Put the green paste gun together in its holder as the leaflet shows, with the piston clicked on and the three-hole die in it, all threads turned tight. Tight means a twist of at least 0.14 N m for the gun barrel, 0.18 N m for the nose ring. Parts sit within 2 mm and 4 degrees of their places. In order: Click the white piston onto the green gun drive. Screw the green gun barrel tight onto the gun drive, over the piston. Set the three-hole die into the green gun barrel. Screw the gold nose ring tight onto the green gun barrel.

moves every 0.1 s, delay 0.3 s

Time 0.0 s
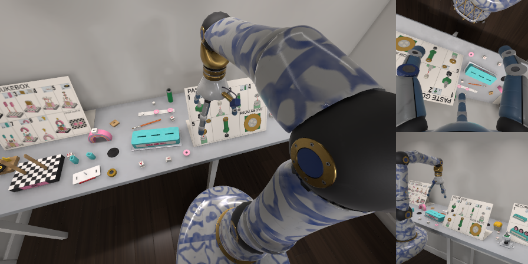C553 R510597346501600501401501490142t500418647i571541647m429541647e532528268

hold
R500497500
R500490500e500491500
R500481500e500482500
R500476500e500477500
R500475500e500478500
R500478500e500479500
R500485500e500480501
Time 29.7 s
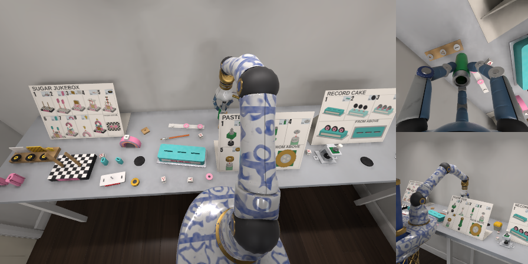C553 R531653407500600500411500454024t500479646i517510646m483510646e537561331

B491473506
B493481505
B496490502
B499493501
B503487503
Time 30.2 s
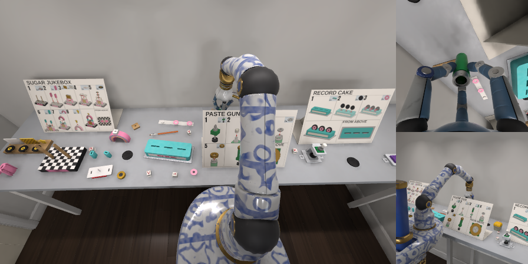C553 R531653407500600500411500454024t500479646i517510646m483510646e535561332

B505474506
B508462509
B510452511
B512444513
B512440514
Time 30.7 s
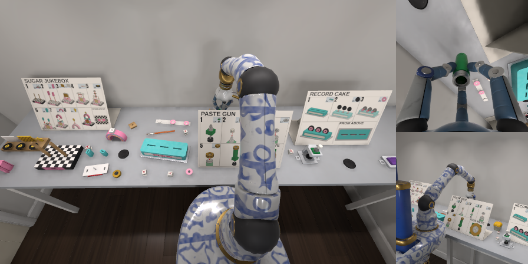C553 R531653407500600500411500454024t500479646i517510646m483510646e537561332

B512438514
B512442513
B511449512
Ri479486487 B508459510
B505471507
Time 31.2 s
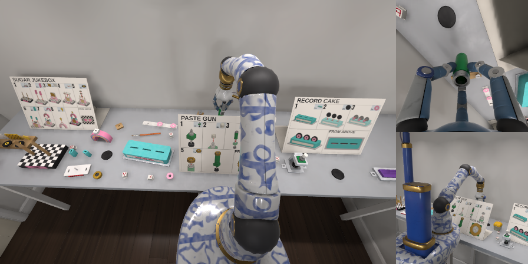C553 R531653407500600500411500454024t500479646i517510646m483510646e537561333

B503485503
hold
hold
hold
hold
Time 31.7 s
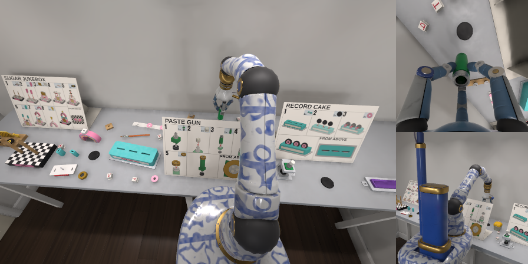C553 R531653407500600500411500454024t500479646i517510646m483510646e535561332

hold
hold
R507494495
R516489489500499500500
R531488479
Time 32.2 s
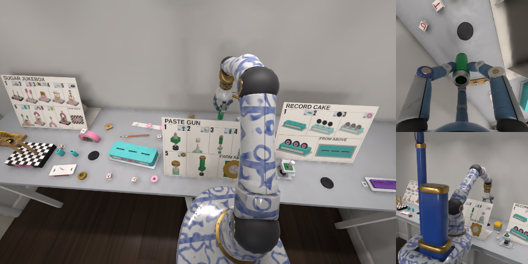C553 R531653407500600500411500454024t500479646i517510646m483510646e535561332

R543490470500498500500
R552491464500498500500
R555492462500498500500
R556492461500498500500
R555492460499498500500
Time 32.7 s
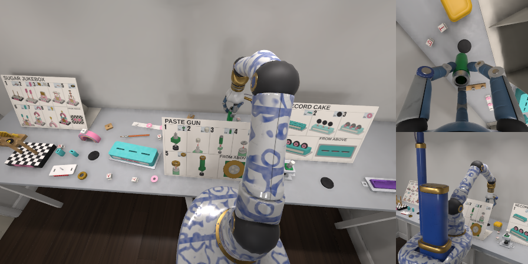C553 R548648395500600500412500452024t500479646i517510646m483510646e543551322

R553491457
R550490454
R546489449
R541489446500501500500
R539489444500502499500
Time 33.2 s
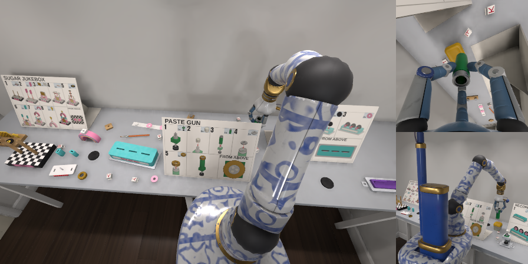C553 R576644373500600500414500450024t500479646i517510646m483510646e553542307

R538489444499502499500t500520490m521483486
R536490447499502500500
R533492451499502500500
R526496461499502500500
R517501473
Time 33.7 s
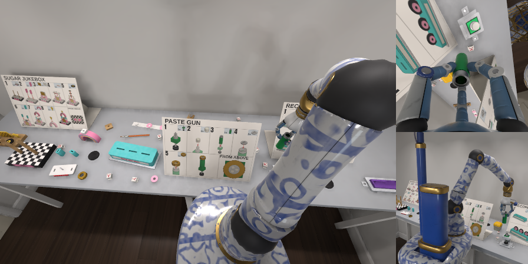C553 R597639345500600501412500452024t500479646i517510646m483510646e554534290

R508502488
R503501496
hold
hold
R500499501
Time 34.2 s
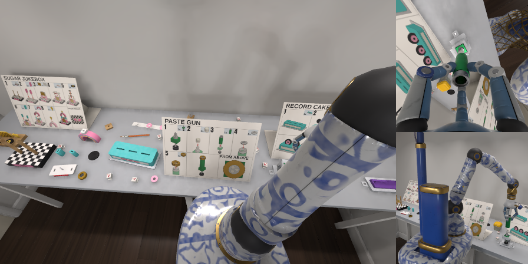C553 R605639333500600500411500453024t500479646i517510646m483509646e555533285

hold
R500503500
R501510499502500500500
R502514500
R501514500
R500513500
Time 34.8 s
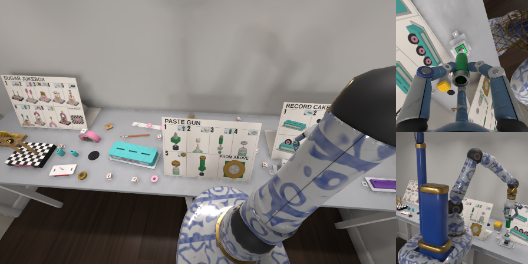C553 R605640333500600500412500453024t500479646i517510646m483509646e556534286

R500512499
R500511499
R500511500
R500510500
R500509500
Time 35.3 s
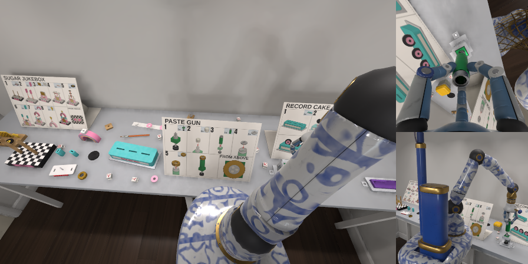C553 R605647332500600501412500453024t500479646i517510646m483509646e559535288

R500509500
R500508500
R500506500
R500505500
R500504500
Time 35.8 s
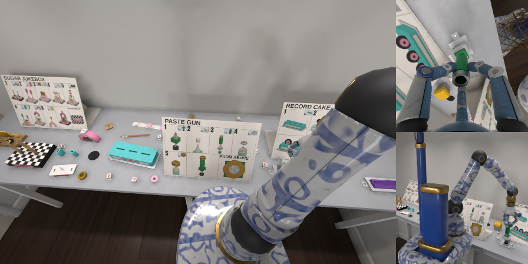C553 R605652333500600501412500453024t500479646i517510646m482509646e561537290

hold
hold
hold
R500501500
Rt499520490i480486488m522485486
hold
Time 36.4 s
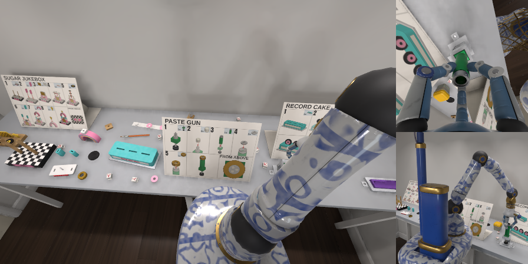C553 R605654333500600502412501453024t500479646i517510646m483510646e562537291

hold
R500501500500512500500
R500502500500525500500
R500502500500541500500
R500502500500553500500e490501511
R500502500499559500500
R500502500499560500500
R501502500499561500500
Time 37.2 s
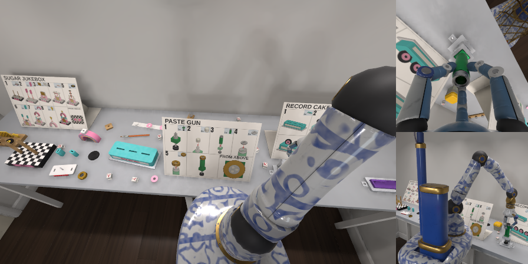C553 R605654333501600502400501494024t500479646i517510646m483510646e559537293

R501502500499560499500
R501502500499560499500
R501502500500561500500
R502502500500560500500
R502502500499560500500
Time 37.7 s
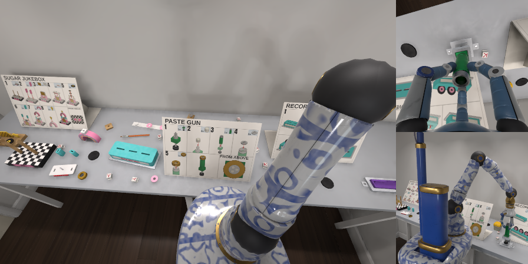C553 R605654333502600500447501584024t500480646i517510646m483510646e554538299

R502502499499560499500t499520490i479487488m521483486
R502502499499560499500
R501502499499561499500
R502502499500561500500e489508518
R502502499500560499500
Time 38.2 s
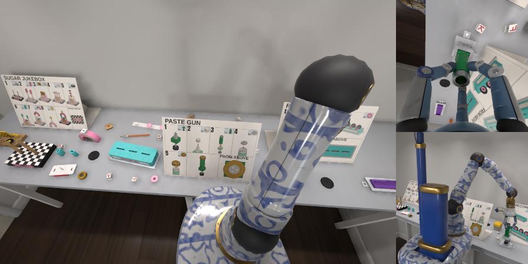C553 R605654333502600499549500587024t500479646i518509646m484510646e550540305

R502502499499561499500t499520490i479488488m519482486
R501502499499560499500
R501502499500560499500
R501502498500560499500
R501502498499560500500
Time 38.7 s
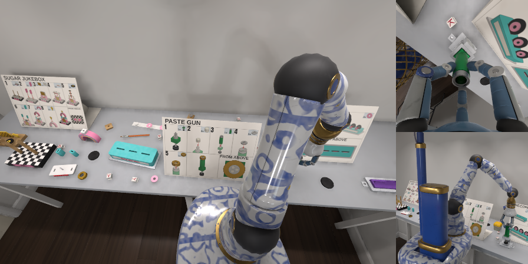C553 R606655333499600498600501498024t500479646i518509646m484510646e545544313

R501502499499561500500
R501501499499560499500e487516519
R501502499499560499500
R501502499499560499500
R501502499500561499500
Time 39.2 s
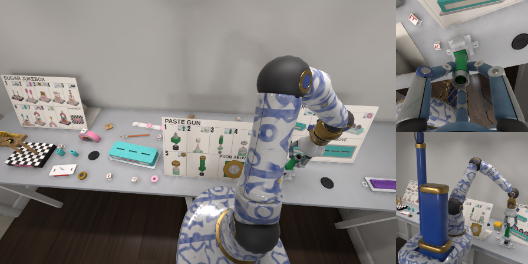C553 R605655333497600500546501411024t500478646i517509646m483509646e539550321

R501502499500557499500
R501501499499537499500e492514513
R502501499499514500500
R502501500500503500500
hold
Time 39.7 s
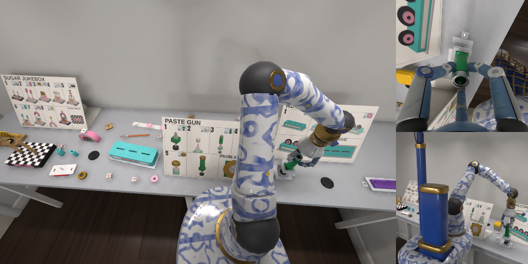C553 R605655333499600502449501414024t500479646i516510645m481508646e533557329

Rt499516492i487490492m518488490
R502500499t500505498i495496498m506496498
R502499499499498500500t500499500i501500500m499500500
R501498500500495500500t500499500i501500500
R501498500500489500500t500498500i502501500m499500500
R500498500500471500500t500498500i502501500m500500499
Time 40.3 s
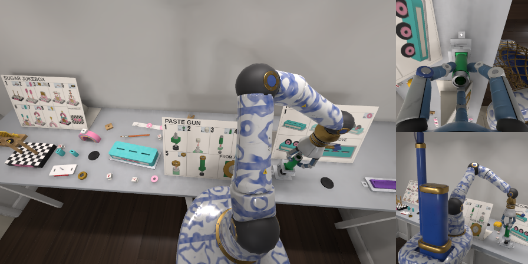C553 R605655333498600502444501417026t500478646i516510646m480509647e533557329

R500499500500451500500t500496500i504502500m499502499
R500499500500441499500m499502499
R500499500500439499500i502501500e509485484
R499500501500439499500i502501500m499502500
R500500501500440500500i503501500
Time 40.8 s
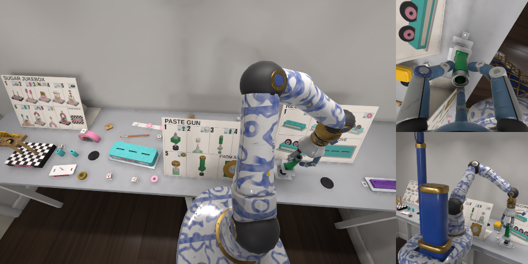C553 R605654333498600501492500400033t500474646i519512646m477510646e536552323

R500500500500440500500
R500499500501440500500m500501500
R499499500501439500500
R500499500501440501500
R500500500500439501500
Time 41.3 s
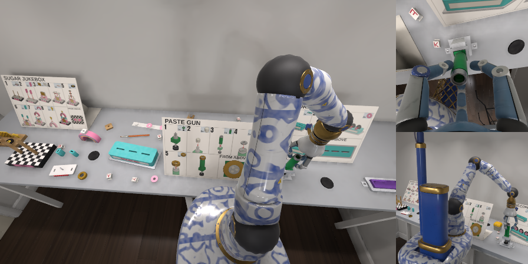C553 R605654333500600499585500448038t500473646i523513646m476512646e542544314

R500500500500439500500
R499500500500439500500i501500500m500501500e509495488
R499500500500440501500
R500500501500440501500
R500500500501440501500
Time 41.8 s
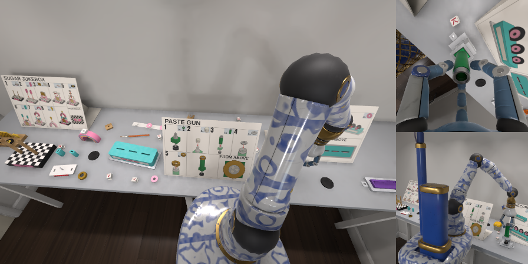C553 R605654333501600500586500552038t500473646i523514646m476513646e549540306

R500499500501439501500i500500501
R500500500500440500500
R500500500500440500500
R499500500501440501500
R500499500501440501500e506499493
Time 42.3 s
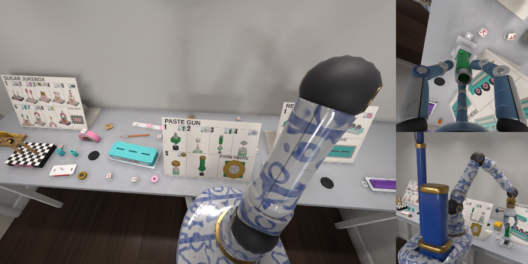C553 R605654333500600500493500600039t500473646i524514646m476514646e554538300

R500500500501444500500
R499500501500464500500
R500500500500486500500
hold
hold
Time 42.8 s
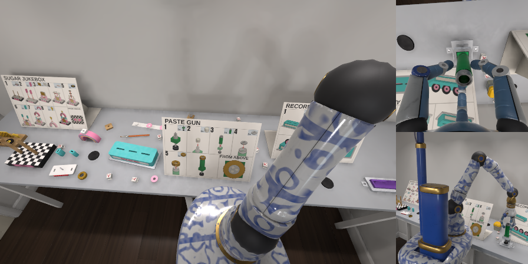C553 R605654333500600500411500545039t500473646i524514647m476514646e557538296

hold
hold
hold
R501500500
hold
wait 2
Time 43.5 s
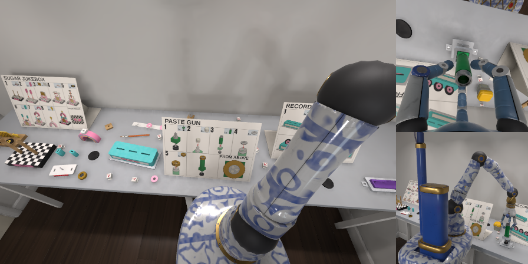C553 R606654333500600500409500541039t500473646i524514647m476514646e558538296

Rt500505500i495497500m503498500
R500501500500502500500
R500501500500504500500t500505500i495497499m503498500
R500501500500505500500t500505500i495497499m504498500
R500501500500509500500t500505500i498499500m504498500
R500502500500517500500t500505500i500501500m499500500
R500502500499534500500t500501499i498500499m501499499
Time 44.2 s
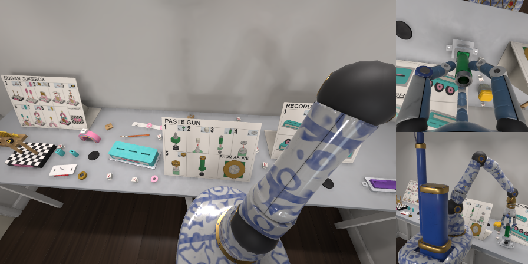C553 R606654333500600500410500544030t500478646i520511647m479512646e558538297

R500501500499549500500t500507496i487495494m510493495
R500500501499557499500t500513494i478489489m520487490
R500500500500559499500t500517491i473487484m525485485
R501500500500560499500i474488485m524486486
R501500500500559500500i474490485
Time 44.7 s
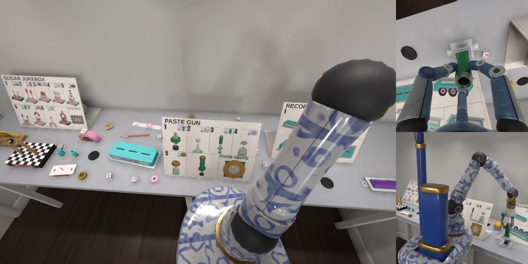C553 R606655333500600500448500585025t500482646i519509646m480512646e555539300

R502499500499560500500
R502499500499560499500i474491486
R503500500499560499500e488505514
R503500499500560499500
R503499499500560499500
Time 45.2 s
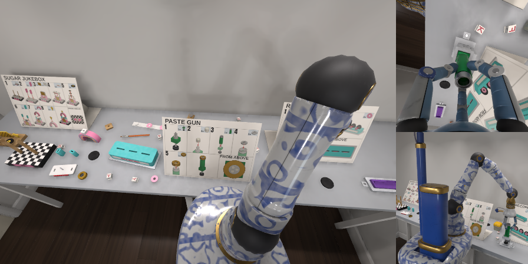C553 R605655333499600500550501587024t500483645i519508646m482511646e551540305

R503499498500559499500i472492486m522487487
R504500498500560499500e487509517
R504500498499560499500
R503500498499559499500i473494486
R503500498500559499500
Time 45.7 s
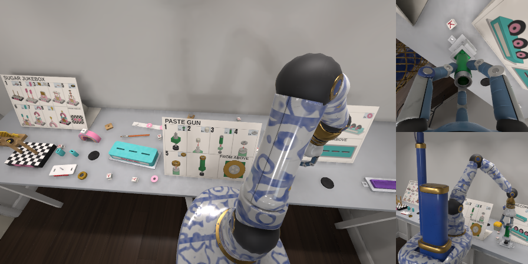C553 R605655333500600500600500498024t500482646i519507646m482510646e545543312

R503500497500559499500
R503500497499560499500
R502500497499559499500m525490486e486519521
R502500498499560499500
R502500498499560500500
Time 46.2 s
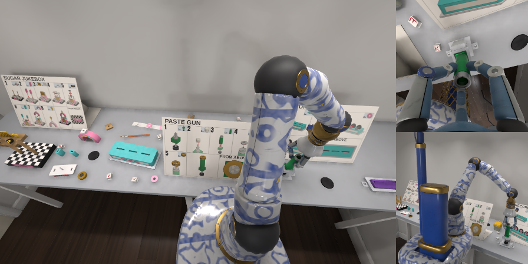C553 R605655333500600500546500411024t500481646i517508646m480508646e538550321

R501500498500556500500i476492486m527491486
R501500498500536499500
R500500498499514499500i477490486m527491486
hold
hold
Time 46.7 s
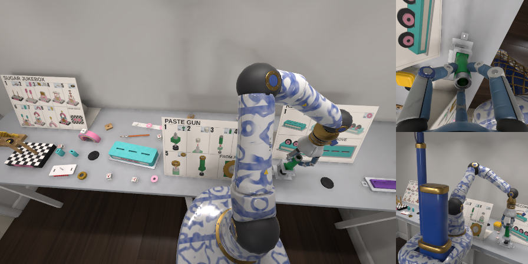C553 R605655333500600500449500414023t500483645i516510646m479509646e532558330

R501499498500499500500t500512494i482492490m520492490
R501498498500498500500t500504498i494497497m508498497
R500498498500494500500t500499500i501500500m500500501
R500497499500488500500t500499500i501501500m500501500
R500498499500470500500t500499500i501501500m499501500
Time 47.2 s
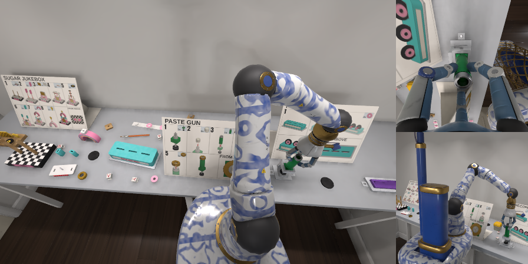C553 R606655333500600500444500417024t500482645i516510646m479510646e532558330

R500499499500451500500t500499499i502501500m499502499e508486487
R500499499500441500500t500495499i505503500m497503499
R499499500500438500500t500494500i505503500m498504499
R499499500500439501500t500494500i504502500m499504499
R499499500500439501500m501502500
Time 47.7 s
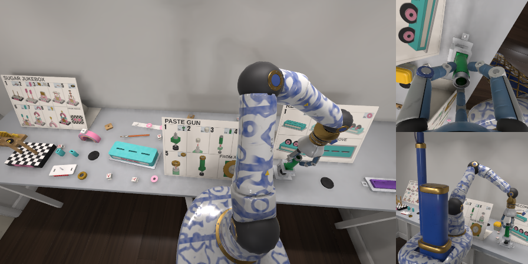C553 R606654333500600500492500400031t500478646i519511646m475511647e535553325

R500499500500439500500t500499501m502500501
R500499500500439500500t500501501
R500500500500439501500e513490484
R500500500500439501500
R500500500501439501500
